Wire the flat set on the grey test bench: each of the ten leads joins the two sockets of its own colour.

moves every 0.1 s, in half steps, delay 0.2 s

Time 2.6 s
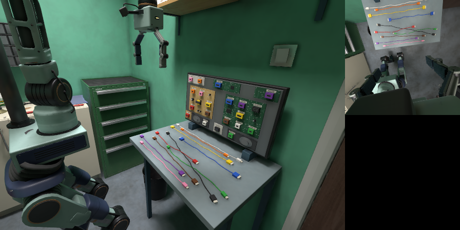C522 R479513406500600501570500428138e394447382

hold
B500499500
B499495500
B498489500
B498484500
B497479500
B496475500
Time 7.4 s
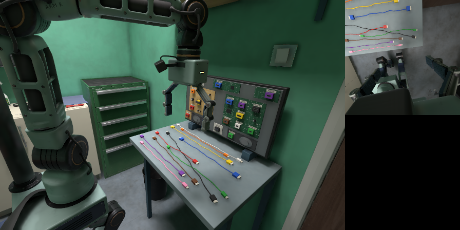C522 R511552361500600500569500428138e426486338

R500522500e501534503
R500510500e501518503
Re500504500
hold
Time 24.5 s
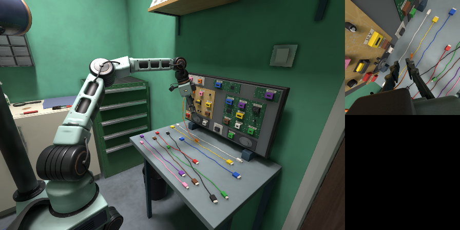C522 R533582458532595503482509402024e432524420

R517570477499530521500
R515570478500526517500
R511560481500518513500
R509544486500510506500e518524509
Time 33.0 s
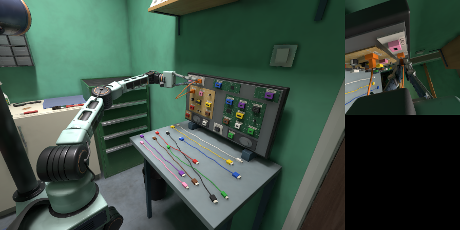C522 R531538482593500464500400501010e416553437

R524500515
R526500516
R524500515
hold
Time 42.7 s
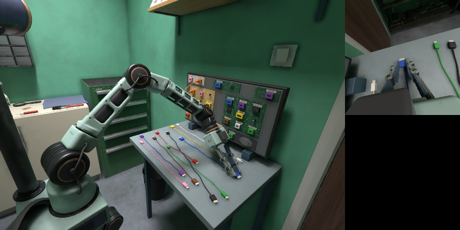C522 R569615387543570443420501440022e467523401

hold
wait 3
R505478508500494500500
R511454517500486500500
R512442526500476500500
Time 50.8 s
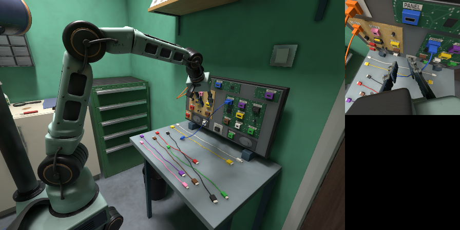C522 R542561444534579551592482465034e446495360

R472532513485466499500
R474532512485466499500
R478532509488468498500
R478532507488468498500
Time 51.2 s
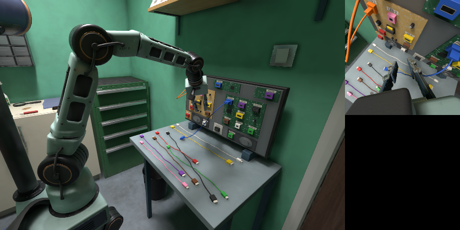C522 R536568447523584550597479492034e450497361

R478534509486468497500e530514501
R479536509486468497500e531514503
R480536507488468498500
R479538509488466498500
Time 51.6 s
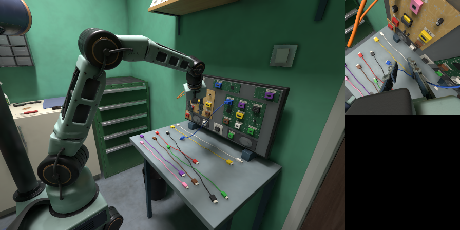C522 R532575449514588546596477514034e455500361

R479538509486468497500
R479538509485468499500
R479540511488466498500
R481542512488468498500
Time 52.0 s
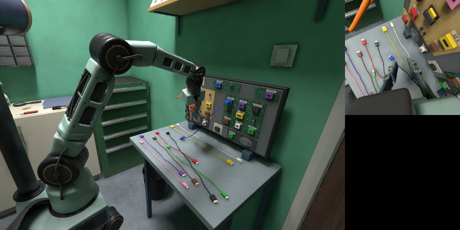C522 R527583451505592539589478540034e461503364

R476542512488468498500
R477544515488468498500
R475544514488468498500
R475546516488470498500
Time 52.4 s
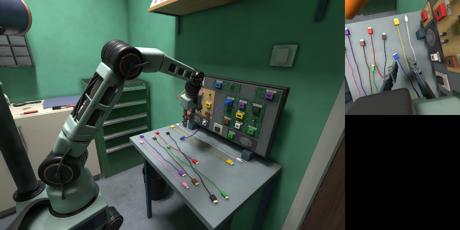C522 R523593454498595531575481563034e467507369

R475546514489472496500
R481542510493480497500
R485532505496490499500
R491518501
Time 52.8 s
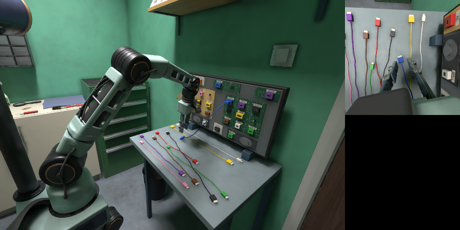C522 R518602457494597522561486578034e471511374

hold
hold
hold
hold
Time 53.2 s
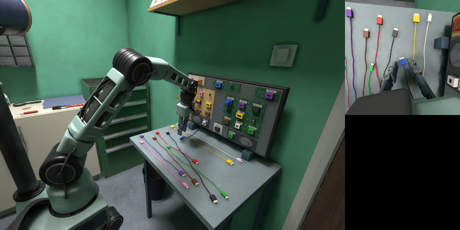C522 R517605457494597522560486579034e471511374

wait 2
R499506502
R501514503499500502500
R502520501
R505524498
R505526498
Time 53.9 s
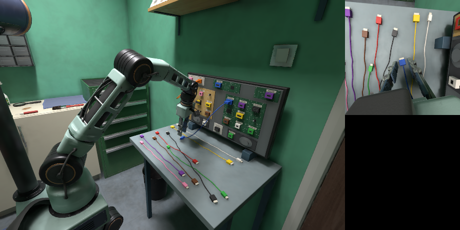C522 R517607457493597521560487579034e472512375

R505524498498500499500
R504518500
R503514499
R503508499
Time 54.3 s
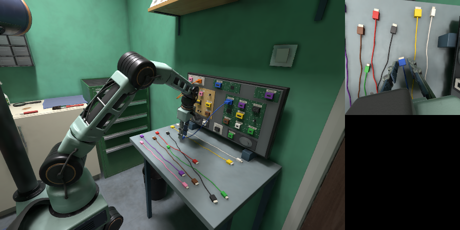C522 R518612457494598521560487579034e474514376

hold
hold
R500500500500500500466
hold
hold
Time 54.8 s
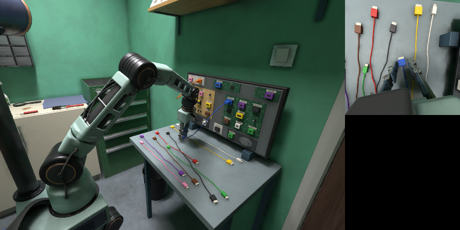C522 R518613457494598521560487579034e474514376

hold
hold
hold
hold
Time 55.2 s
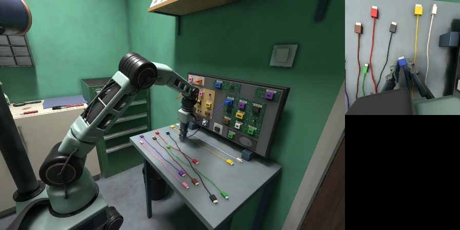C522 R518613457494598521560487579022e474514376

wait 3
R503476497502506501500
R507452494506514502500
R512440492507524503500
R515438489509532504500
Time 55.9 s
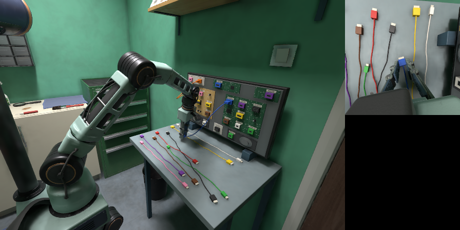C522 R519608456494597523564486576022e472512374

R518442487510534502500
R518444486512534502500
R519450488512534502500
R519450488512534502500
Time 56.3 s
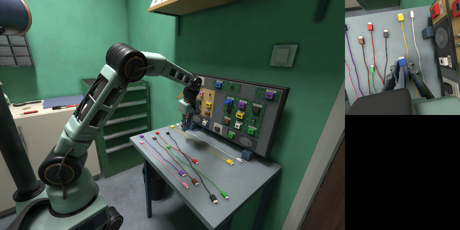C522 R522595453499595531581482556022e466506369

R518454492510534502500
R518454492510536502500
R517454494512534502500
R518454492512534502500
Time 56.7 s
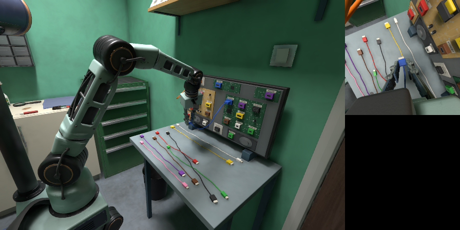C522 R527585451507592539593479531022e459502365

R517456494512534502500
R517456496510534502500
R517456496510534502500
R517456496512534502500
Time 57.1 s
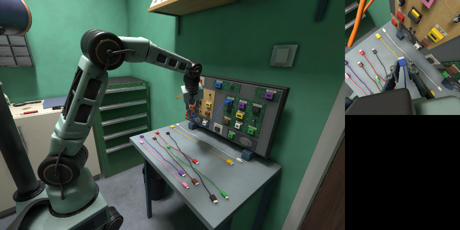C522 R530575450517588544598480504022e453499363

R518458496512536502500
R518456498512536502500
R517454500511534500500
R518456496511534500500
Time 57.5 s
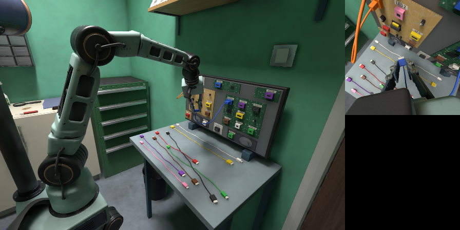C522 R534565449527585546596482476022e447496362

R518456498512534502500
R520454499512534502500
R522452500513534500500
R522452498511534500500
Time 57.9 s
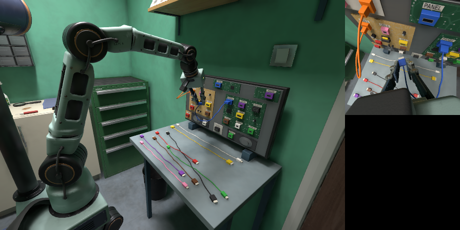C522 R538555448538581545586487451022e443495362

R524448498510536502500
R525450501512534502500
R530450501513534500500
R532450501511530500500
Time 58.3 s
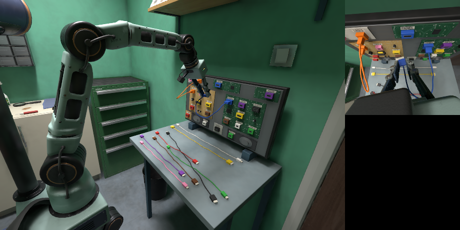C522 R544543448549577540569494428022e442495364

R528458504506520500500
R523470507504510500500
R514484503
R504494500500502500500
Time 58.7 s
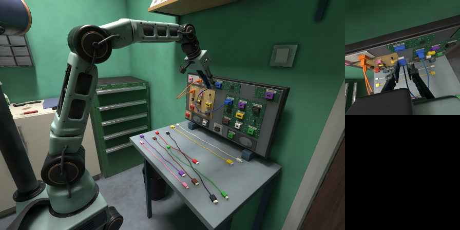C522 R549535449554576537559498419022e446497367

hold
hold
hold
hold
